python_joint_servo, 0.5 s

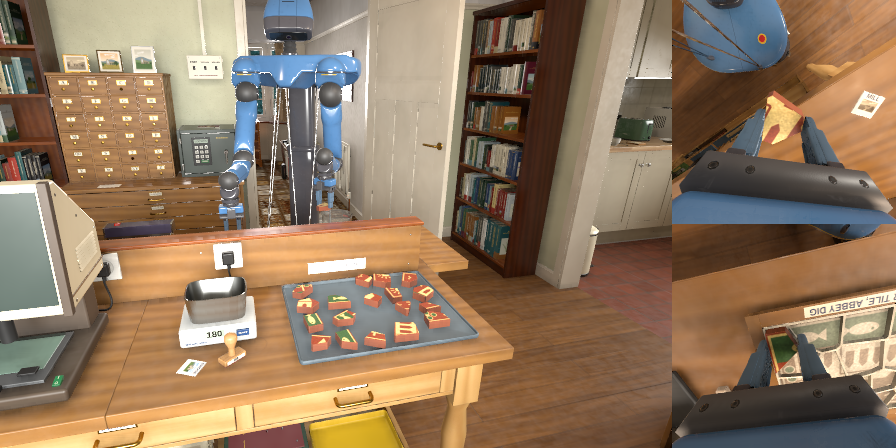R joints -18 31 62 0 -93 -12, 590 -52 39, 0 0 -100, -49 87 0, 38. L joints 9 -24 137 0 -113 -25, 270 246 97, 0 0 -100, 27 96 0, 51. Torso joints 691. Base. Camera 1982 786 642, -91 -26 -34, -27 96 0
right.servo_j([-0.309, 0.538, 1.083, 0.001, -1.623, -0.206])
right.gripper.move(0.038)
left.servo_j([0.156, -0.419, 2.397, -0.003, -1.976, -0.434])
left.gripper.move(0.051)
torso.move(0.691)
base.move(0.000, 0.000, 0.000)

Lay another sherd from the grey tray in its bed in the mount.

right.servo_j([-0.310, 0.534, 1.082, 0.001, -1.617, -0.205])
right.gripper.move(0.053)
left.servo_j([0.157, -0.419, 2.399, -0.003, -1.978, -0.434])
left.gripper.move(0.042)
